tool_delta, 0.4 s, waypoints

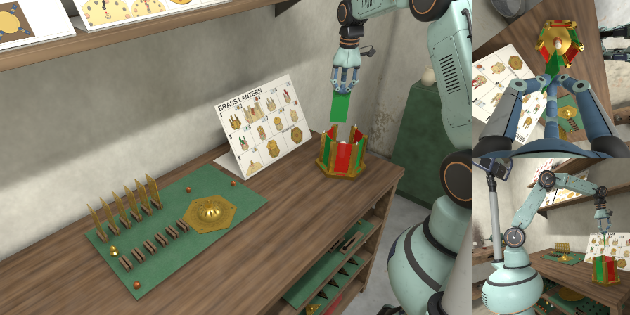R 346 470 1061, 1 100 2, -24 2 -97, 0, tips 0 -8 146, 5 4 146, -6 4 145. Base. Camera 1587, -3 57 82, 100 5 0

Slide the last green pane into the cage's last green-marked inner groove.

R500501500500500500518t500520487i477484480m522486482 B500452499
